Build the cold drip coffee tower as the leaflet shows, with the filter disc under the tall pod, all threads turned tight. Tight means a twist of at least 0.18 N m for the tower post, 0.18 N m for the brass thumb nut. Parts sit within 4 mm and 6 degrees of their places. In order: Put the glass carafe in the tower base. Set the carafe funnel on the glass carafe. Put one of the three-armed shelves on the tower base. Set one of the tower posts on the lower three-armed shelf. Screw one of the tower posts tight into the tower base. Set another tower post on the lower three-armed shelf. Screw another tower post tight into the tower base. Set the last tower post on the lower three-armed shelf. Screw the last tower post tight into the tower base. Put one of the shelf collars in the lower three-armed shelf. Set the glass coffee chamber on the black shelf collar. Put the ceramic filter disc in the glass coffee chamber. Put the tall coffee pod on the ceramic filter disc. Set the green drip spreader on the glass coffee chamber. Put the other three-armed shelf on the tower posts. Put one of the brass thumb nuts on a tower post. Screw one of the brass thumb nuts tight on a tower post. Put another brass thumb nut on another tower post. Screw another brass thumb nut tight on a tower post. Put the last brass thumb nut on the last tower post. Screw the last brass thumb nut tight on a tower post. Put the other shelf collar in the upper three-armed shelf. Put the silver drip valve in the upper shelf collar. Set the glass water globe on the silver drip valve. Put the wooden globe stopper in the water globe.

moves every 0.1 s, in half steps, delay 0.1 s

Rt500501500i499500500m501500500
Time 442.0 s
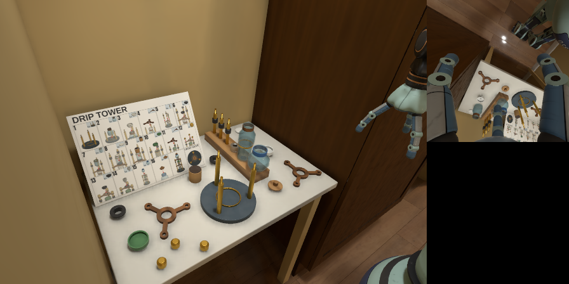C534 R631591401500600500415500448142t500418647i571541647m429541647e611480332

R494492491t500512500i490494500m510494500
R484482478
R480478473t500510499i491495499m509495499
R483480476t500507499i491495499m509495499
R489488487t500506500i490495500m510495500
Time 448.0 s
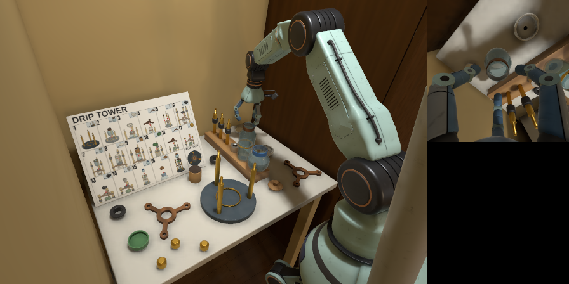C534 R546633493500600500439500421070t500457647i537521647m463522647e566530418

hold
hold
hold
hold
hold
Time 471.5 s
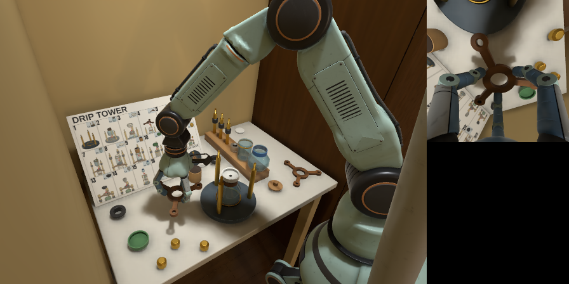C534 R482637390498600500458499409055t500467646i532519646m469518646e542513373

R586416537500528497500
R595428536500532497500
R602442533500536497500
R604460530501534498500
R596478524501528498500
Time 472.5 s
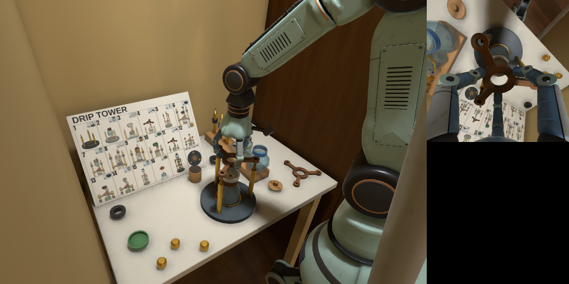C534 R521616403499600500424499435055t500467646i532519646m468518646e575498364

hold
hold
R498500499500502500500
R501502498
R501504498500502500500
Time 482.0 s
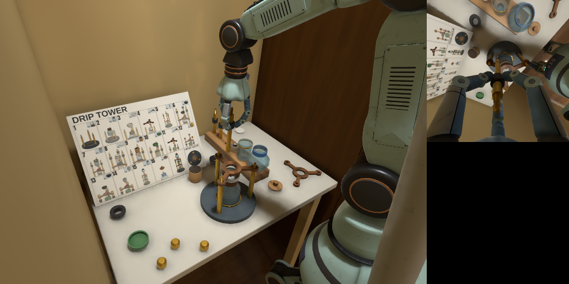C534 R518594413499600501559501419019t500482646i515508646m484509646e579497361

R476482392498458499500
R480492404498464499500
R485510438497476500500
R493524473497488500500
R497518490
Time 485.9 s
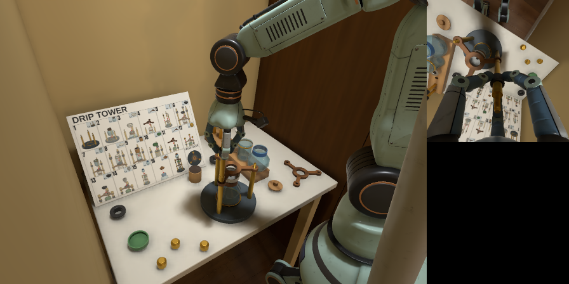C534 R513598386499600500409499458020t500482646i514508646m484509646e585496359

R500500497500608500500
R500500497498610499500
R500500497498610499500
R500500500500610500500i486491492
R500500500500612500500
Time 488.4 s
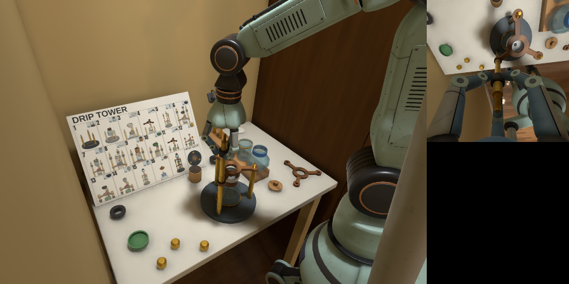C534 R513598386499600500600501496023t500481646i517509647m483510646e585496359

R498500499500400500500
R500500500500386500500t500499500i501500500
R500500500500384500500
R500500500500384500500
R500500500500386500500i501501500
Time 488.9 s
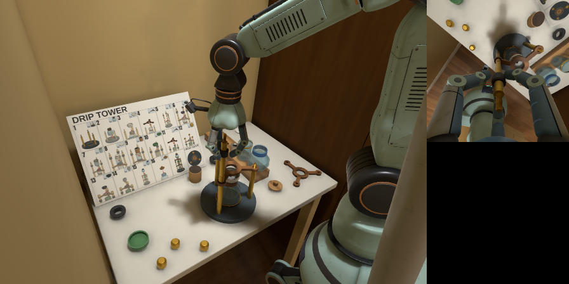C534 R513598386499600500560500580029t500478646i519510647m481512646e585496359

R500500500500386500500t500499500
R500500500500384500500m499500500
R500500500498384499500
R500500500498384499500
R500500500500384500500
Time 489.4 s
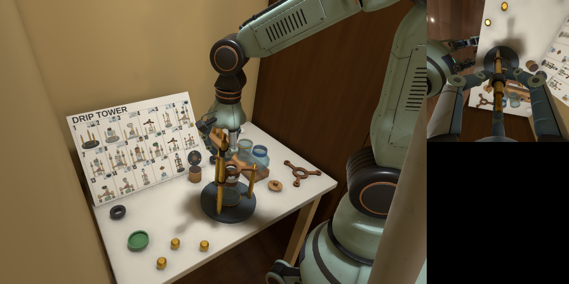C534 R513598386500600500456500590030t500477646i520511647m480512646e585496359

R500500500499384502500
R500500500500386500500
R499500502500386500500i500501500
R500500500500384500500
R500500500500384500500
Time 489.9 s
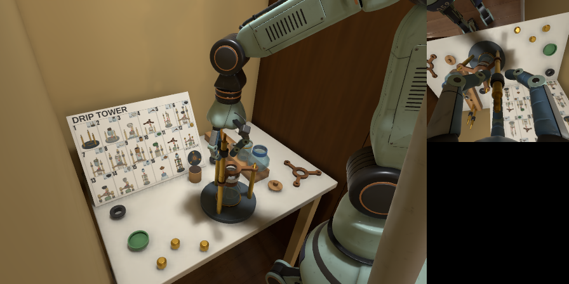C534 R513598386499600500400499491031t500477646i520512647m480512646e585496359

R500500500500384500500
R500500500500384500500
R500500500500384500500
R500500500500384500500
R500500500500384500500
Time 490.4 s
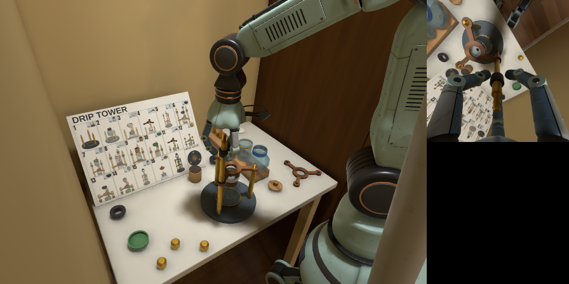C534 R513598386500600500453499412031t500477646i520512647m480512646e585496359

R500500500500386500500
R500500500500384500500
R500500500500386500500
R500500500499384502500
R500500500499394502500
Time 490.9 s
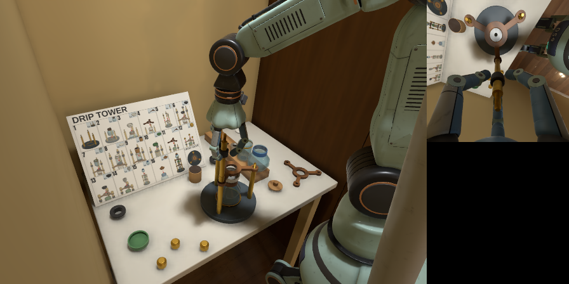C534 R512598386500600500557500418031t500477646i520512647m480512646e585496359

R500500500500432500500
R500500500500478500500
hold
hold
R500500500500504500500t500504500i495497499m504498500
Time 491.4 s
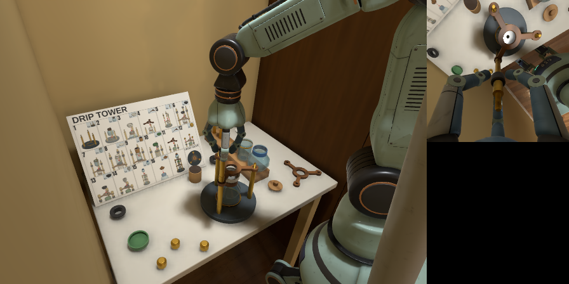C534 R512598386500600499585500448031t500477646i520512647m480512646e585496359

R500500500500510500500
R500500500500516500500t500504500i496497500
R500500500500520500500t500504500i501500500m504498500
R500500500500530500500t500499500m504498500
R500500500500546500500m504498500
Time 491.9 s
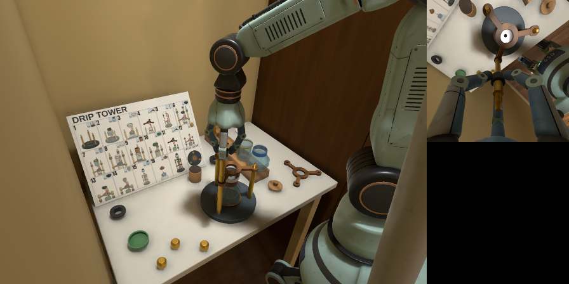C534 R512598386500600499577500436023t500481647i518510647m484510647e585496359

R500500500500574500500t500504498i494497498m503497498
R500500500501600498500t500510496i488494495m507494495
R500500500501610498500t500513496i486493494m509491494
R500500500500614500500t500513495i487492494m511490493
R500500500500614500500t500514494i486491493m512489492
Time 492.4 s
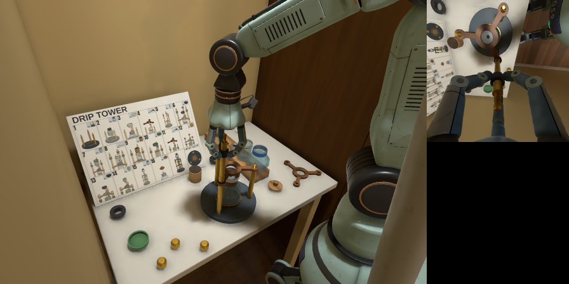C534 R512598386500600500504500400021t500481647i516510646m486510646e585496359

R500500500500612500500i486490492m513489491
R501500498500614500500
R503500500500612500500
R501500498498614499500
R501500498498612499500
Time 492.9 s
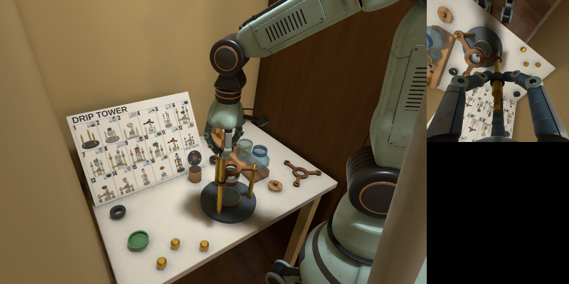C534 R512598386499600500414499448020t500481647i515510646m486509646e585496359

R501500498500614500500i488489493m513488492
R501500498500614500500
R502500497500614500500
R502500497500614500500
R502500497500614500500
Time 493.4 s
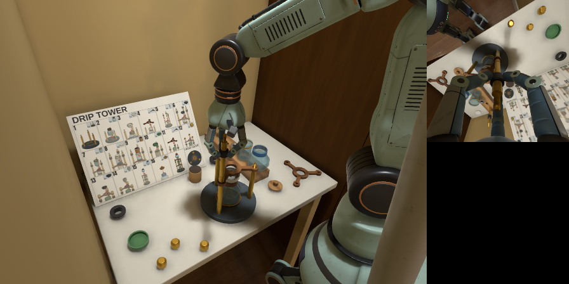C534 R512598386500600500414500551020t500481647i515510646m485509646e585496359

R501500496500614500500
R501500496500614500500t500514493i489488492m513487491
R501500496500614500500
R501500496499612502500
R500500497499612502500
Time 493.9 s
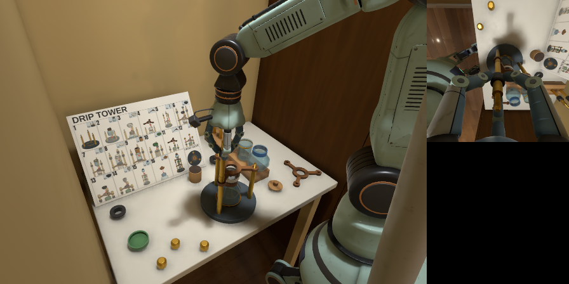C534 R513598386500600500504500600020t500481646i515510646m485510646e585496359

R498500496500616500500
R498500496500614500500
R498500496500612500500
R497500498500614500500
R498500499500612500500
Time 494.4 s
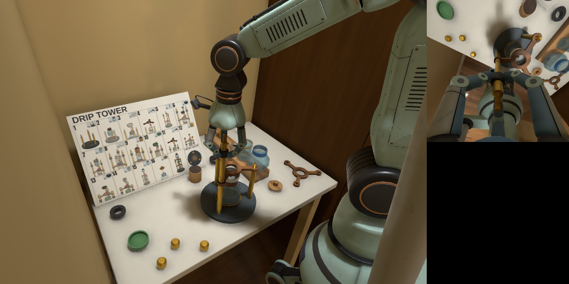C534 R513599386500600500590500543020t500481646i516510646m486509646e585496359

R498500499500606500500
R498500499500566500500
hold
Rt500514494i489488493m511487492
R497500500500500500500
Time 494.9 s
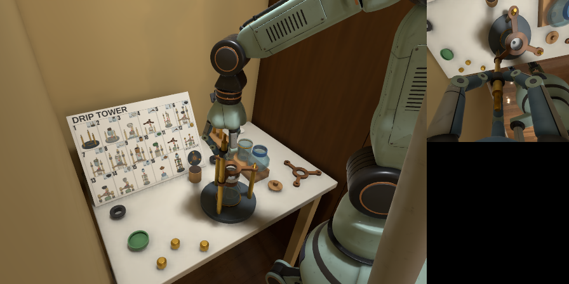C534 R513599386500600500598500483020t500481646i516509646m486509646e585496359

hold
Rt500511496i491491495m509491495
R497500500500496500500t500504499i497497499m503497499
R498500499500488500500t500499500i501500500m499500500
R498500499500476500500t500497500i503501500m497501500
R500500500500460500500t500496499i503501499m497501499
R499500502500430500500
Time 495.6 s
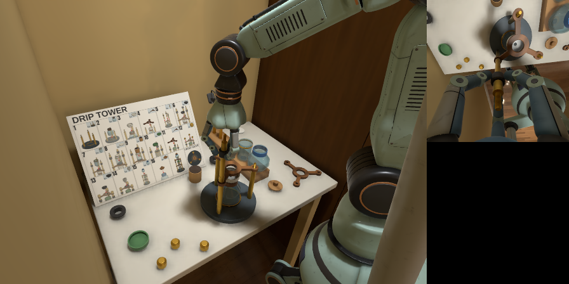C534 R513598386500600500600500496025t500479647i518511646m484510646e585496359

R500500500500400500500
R500500500498388499500i501500500m497501500
R500500500498384499500i501501501m497501501
R500500500499386502500t500500501
R500500500499384502500i501501501m498501501
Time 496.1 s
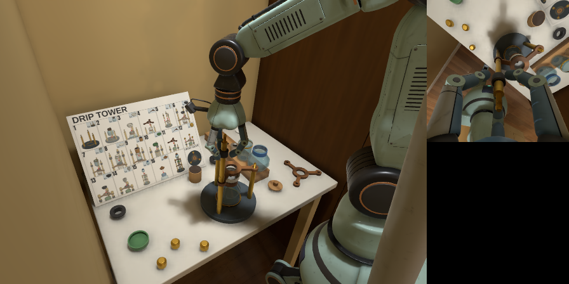C534 R513598386500600500560500580030t500476646i520512646m481511646e584496359

R500500500500384500500
R500500500500384500500
R500500500500386500500
R500500500500386500500
R500500500500384500500
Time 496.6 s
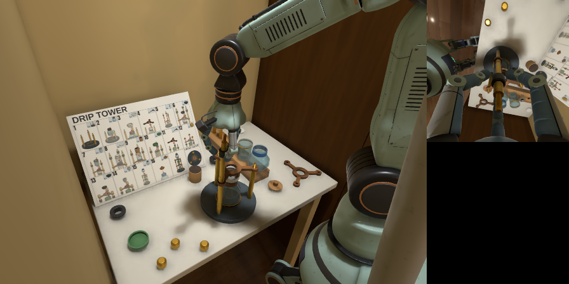C534 R513598386500600500456500590032t500476647i521512647m479512647e585496359

R500500500500384500500
R500500500500384500500
R500500500500386500500
R500500500500386500500
R500500500500384500500
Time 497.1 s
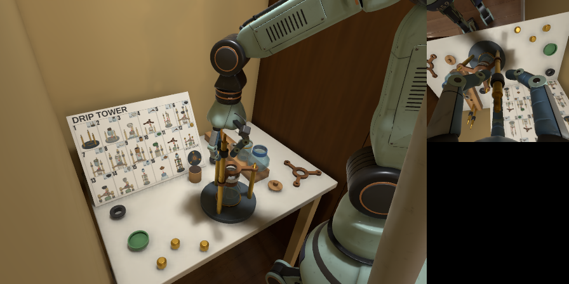C534 R513598386499600500400499502032t500476647i521512647m479512647e585496359

R500500500500382500500
R500500500500386500500
R500500500500386500500
R500500500500384500500
R500500500500386500500
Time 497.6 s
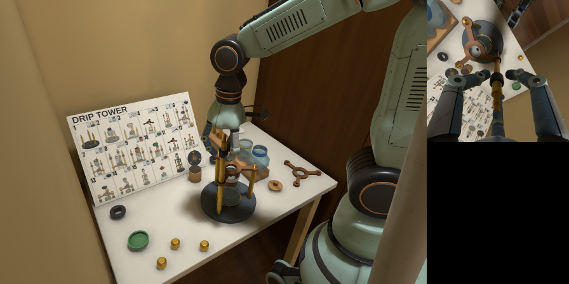C534 R513598386499600500454499411032t500476647i521512647m479512647e585496359

R500500500500386500500
R500500500500384500500
R500500500500384500500
R500500500500384500500
R500500500500394500500
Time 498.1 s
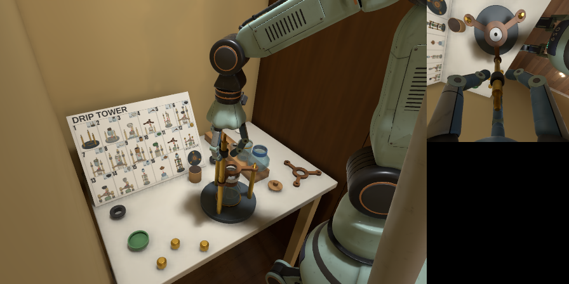C534 R513598386500600499558500418032t500476647i521512647m479512647e585496359

R500500500500434500500
R500500500500478500500
hold
hold
R500502500499504502500t500506500i496497500m504497500
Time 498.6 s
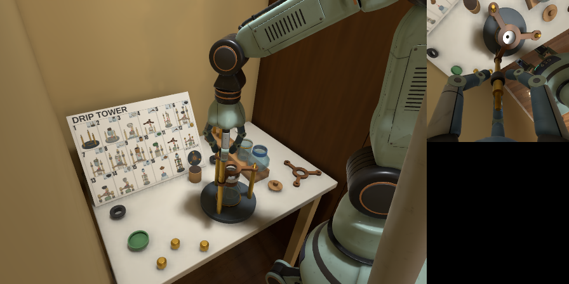C534 R513598386500600500585500448032t500476647i521512647m479512647e584496359

R500502500499510502500
R502500501500516500500t500506500i495497500m504497500
R500498500501520498500t500501500i498499500m505498500
R500500500500530500500i500500499m505498500
R500500500500546500500m505497500
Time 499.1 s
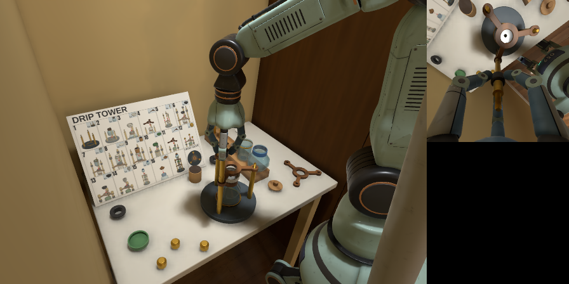C534 R512598386500600499577500437024t500480648i518510648m484509647e585496359

R502500501500574500500t500506497i493497497m504497497
R502500501500600500500t500511495i488494495m508494494
R502500501501610498500t500514494i485492493m512491492
R500500500501612498500t500515494i486491493m514490492
R501500498500612500500t500515493i485490492m516489490
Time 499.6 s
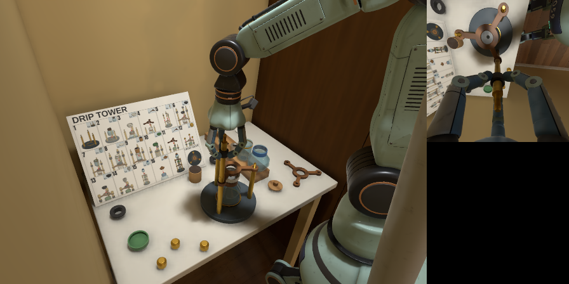C534 R512599386500600500505500400020t500481647i515510646m485509646e585496359

R501500498500614500500
R501500498500612500500
R501500498500612500500
R501498498498614499500
R501500498498614499500
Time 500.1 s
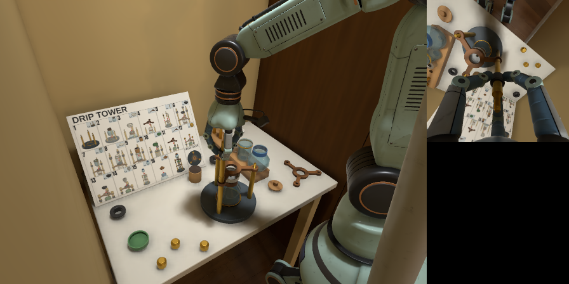C534 R512599386499600500415499448020t500481647i515509646m485509646e585496359

R501500498500614500500i486490492m515488490
R502498497500614500500
R502500497500614500500
R501500498500612500500
R501498496500614500500
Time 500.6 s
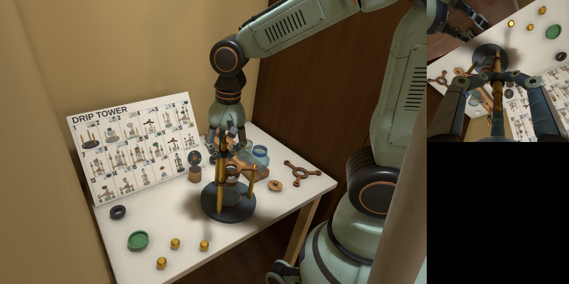C534 R512599386499600500414500551020t500482647i515510646m485509646e585496359

R501498496500612500500
R500500497500612500500
R500500497500612500500t500514494i486488492m515487490
R500498497500614500500
R500498497499614502500
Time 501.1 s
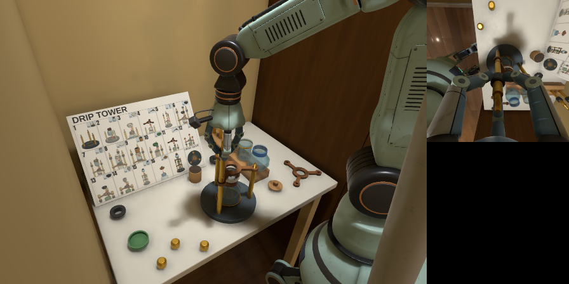C534 R513599386500600500504500600020t500482647i515510646m485509646e584496359

R500500497499614502500
R500500497500612500500
R500500497500612500500
R500500497500614500500
R498500499498612499500
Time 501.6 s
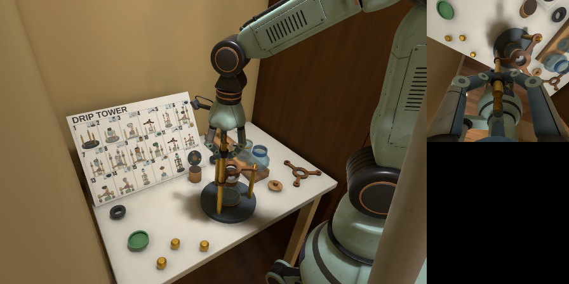C534 R513599386499600500590501543020t500482647i515509646m486509646e585496359

R498500499498604499500
R498500499500566500500
R498500499500522500500
R498500499500504500500
hold
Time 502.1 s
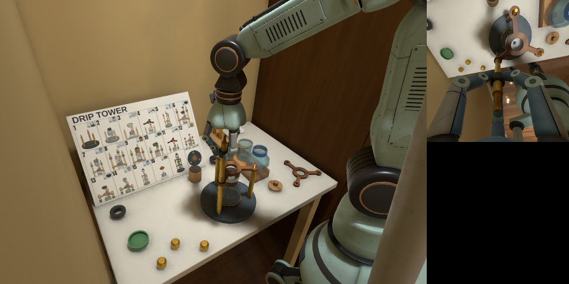C534 R513599386499600499599501484020t500482647i516509646m486509646e585496359

hold
R498500499500494500500t500511495i489491494m511490493
R498500499500488500500t500504498i496497498m504496498
R498500499500478500500t500499500i501500500m499501500
R498500499500462500500t500497500i503501500m497502500
R498500499500430500500t500495500i504502500m496502500
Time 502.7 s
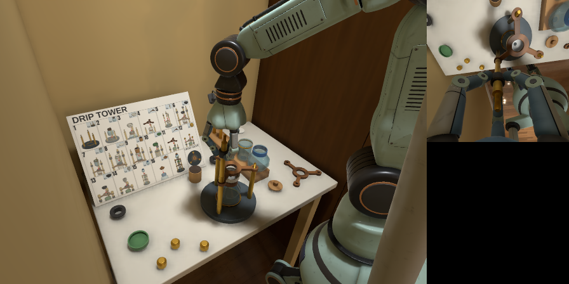C534 R513599386499600500600501492022t500480647i516510646m485509647e585496359

R500500500500402500500
R500500500500390500500m498501500
R500500500500390500500m498501500
R500500500500390500500
R500500500498390499500
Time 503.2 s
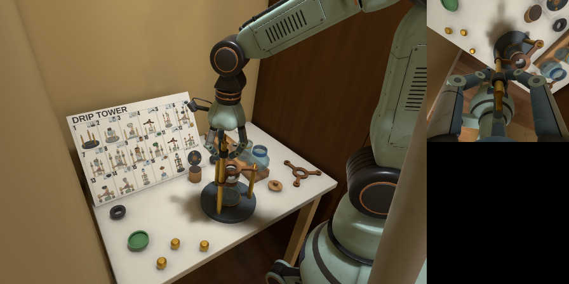C534 R513599386499600500570500571031t500476647i520512646m481511646e585496359

R500500500498388499500t500501499
R500500500499392502500
R500500500499392502500
R502500501500390500500
R500500500500390500500
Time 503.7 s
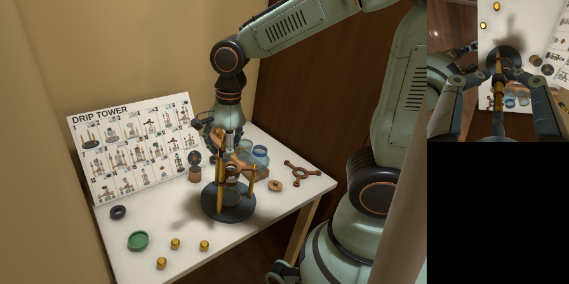C534 R513599386499600499473500596031t500477646i520512646m480512647e585496359

R500500500500390500500
R500500500500388500500
R500500500500388500500
R500500500500390500500
R500500500500390500500
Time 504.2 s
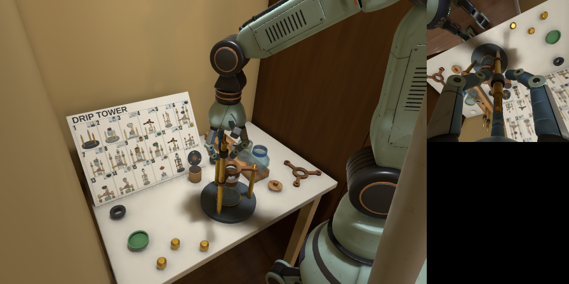C534 R513599386500600500403500524031t500477646i520512646m480512647e585496359

R500500500500390500500
R500500500500390500500
R500500500500390500500
R500500500500398500500
R500500500500438500500
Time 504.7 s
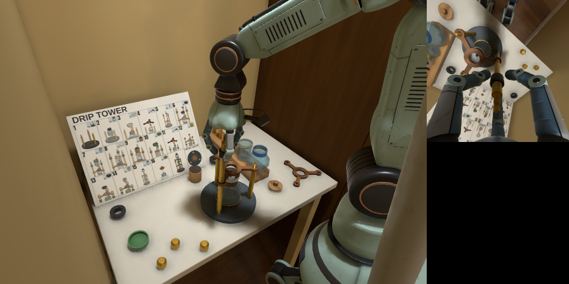C534 R513599386500600500431500427031t500477646i520512646m480512647e585496359

R500500500500478500500
hold
hold
R500500500500506500500t500504500i496497500m504497500
R500500500500510500500
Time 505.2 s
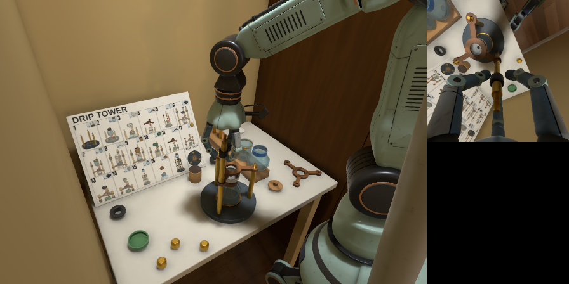C534 R513599386500600500454500411031t500477646i520512646m480512647e585496359

R500500500500514500500t500504500m504497500
R500500500500520500500t500499500i496498500m505497500
R500500500500532500500i496498500m500500499
R500500500500546500500i496498500m500500499
R500500500500574500500t500505498i494497497m507495496
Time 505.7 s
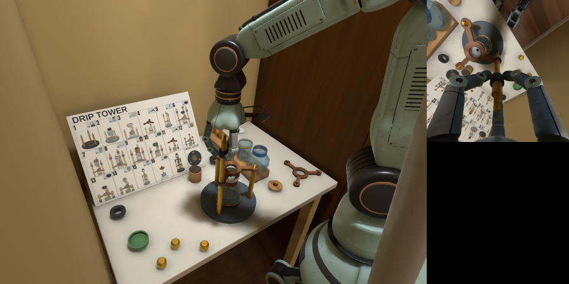C534 R513599386500600500438500421023t500478647i516509647m484510647e585496359

R500500500500598500500t500512495i487493492m516490492
R499500502500608500500t500517492i480490486m522486487
R502500501500612500500t500519491i477488484m525484484
R502500501500612500500t500520490i474488483m526483482
R502498501500612500500m525482482
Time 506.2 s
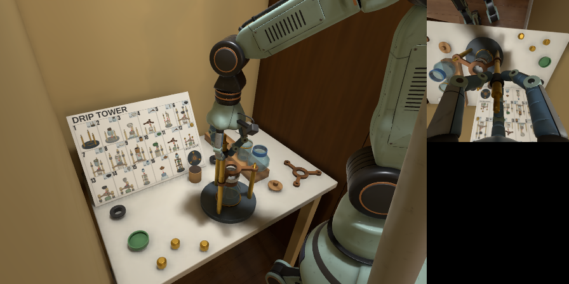C534 R512599386499600500400499498019t500481645i515506646m485511646e585496359

R502498501500612500500i474489483m525481482
R503500500500606500500
R503500500498580499500
R503500500498552499500
R503502500500538500500
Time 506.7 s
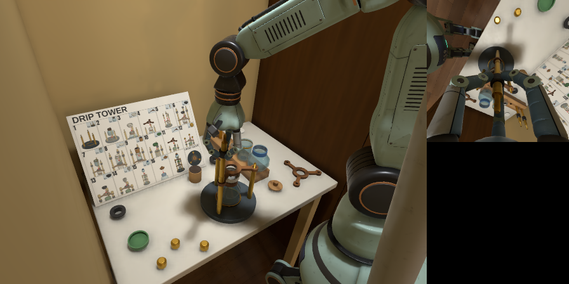C534 R512599386500600500441500581019t500482645i515506646m486512646e584496359

R503502500500536500500
R504502498500536500500t500518491i473490483m524480482
R504502498500536500500
R504502498500536500500
R504502498498536499500
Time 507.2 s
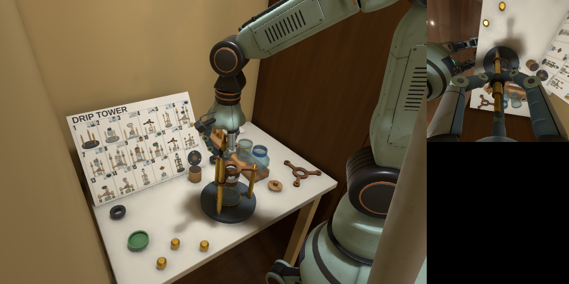C534 R512599386499600500473500596019t500482645i515506646m486512646e584496359

R502502497498536499500
R502502497500536500500
R504502498500536500500
R502502497498536499500i473491483m524479482
R502502497498536499500
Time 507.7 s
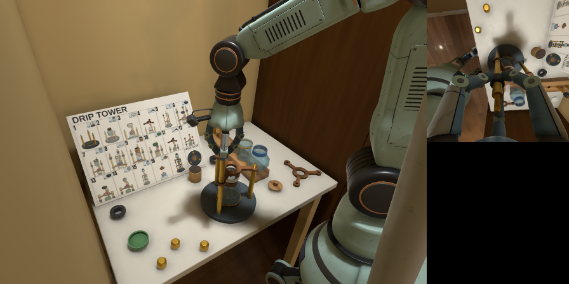C534 R512599386499600500508500600019t500482645i515507646m486512646e584496359

R502502497500536500500
R502502497500536500500
R502502497500536500500
R502502497500536500500i473492484m524478482
R502502497498536499500
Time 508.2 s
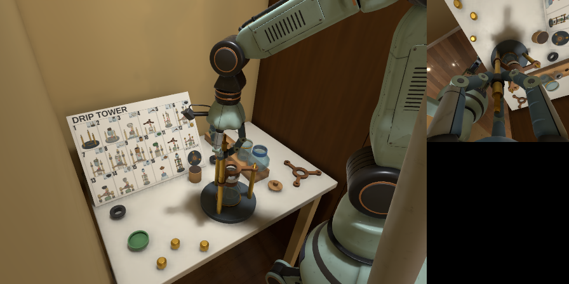C534 R512599386499600500542501591019t500482645i515507646m486512646e584496359

R502502497498538499500
R502502497500536500500
R503502495500526500500t501518491i472494484m523477482
R501502496500516500500
R501502496500514500500
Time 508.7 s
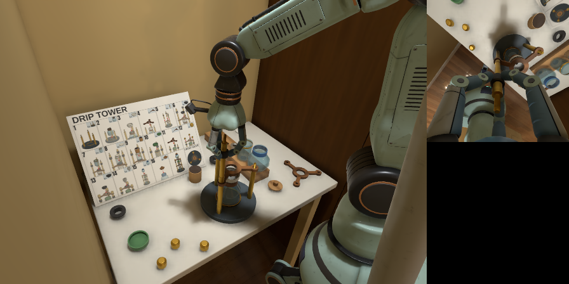C534 R512599386499600500568501574019t500482645i516506646m487512646e584496359

R501502496498512499500
R501502496498512499500t501518491i470496484m521476482
R500500500500498500500
hold
Rt501518490i469496482m521475481
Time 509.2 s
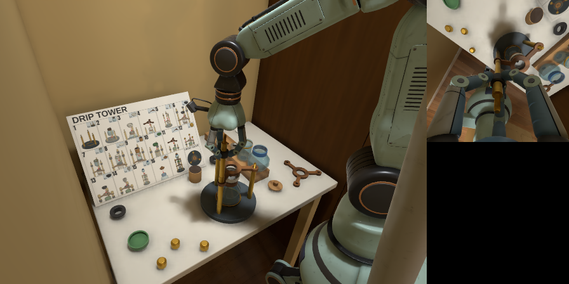C534 R512599387499600500573501568019t500482645i516506646m487512646e584496359

hold
R500500497
R500500497500502500500t501515493i475495486m520480485
Rt500506498i490498496m507492496
Rt500499500i501500500m499500500
Rt500497500i502502500m497501500
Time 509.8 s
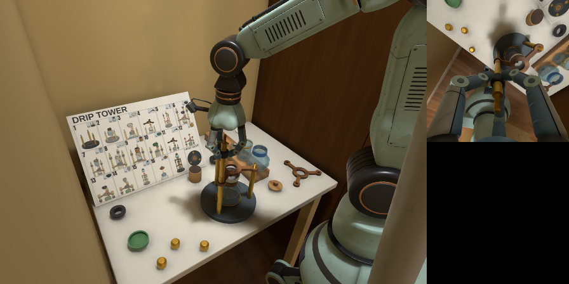C534 R512599386499600500572501569020t500482646i516506646m487513646e584496359

R500498500t500495500i503503500m496501500
R500472503t500485500i512510500m486504500
R497442510500498500500t500488501i512510500m485504500
R494432540500488500500i509507500m490502500
R489442573498476499500i503503500
